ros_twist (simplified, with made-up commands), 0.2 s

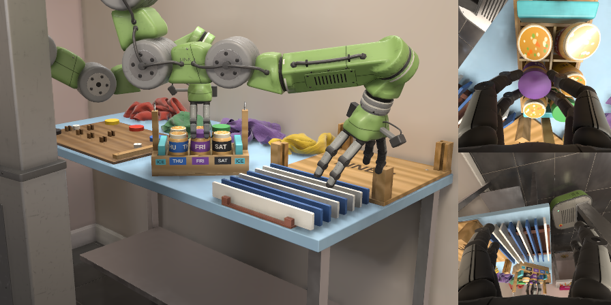R 289 -607 157, 11 33 -94, -95 31 0, 126, tips 18 -74 147, 18 74 147, -18 74 147, -18 -74 147. L 494 -56 121, 0 1 -100, 80 59 0, 37, tips 19 26 146, 18 -26 146, -18 -26 146, -18 26 146. Base. Camera -831 -1076 532, 79 55 -27, 57 -82 0

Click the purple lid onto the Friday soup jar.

right_twist: {linear: {x: 0.002, y: -0.001, z: -0.001}, angular: {x: 0.00, y: 0.00, z: 0.00}}
right_gripper: {position: 0.126}
right_thumb: {thumb_x: 0.000, thumb_y: 0.000, thumb_z: 0.000}
right_index: {index_x: 0.000, index_y: 0.000, index_z: 0.000}
right_middle: {middle_x: 0.000, middle_y: 0.000, middle_z: 0.000}
right_ring: {ring_x: 0.000, ring_y: 0.000, ring_z: 0.000}
left_twist: {linear: {x: 0.000, y: 0.000, z: 0.000}, angular: {x: 0.00, y: 0.00, z: 0.00}}
left_gripper: {position: 0.022}
left_thumb: {thumb_x: 0.000, thumb_y: 0.009, thumb_z: 0.003}
left_index: {index_x: 0.000, index_y: -0.021, index_z: 0.011}
left_middle: {middle_x: 0.000, middle_y: -0.023, middle_z: 0.011}
left_ring: {ring_x: 0.000, ring_y: 0.020, ring_z: 0.006}
cmd_vel: {linear: {x: 0.000, y: 0.000}, angular: {z: 0.00}}
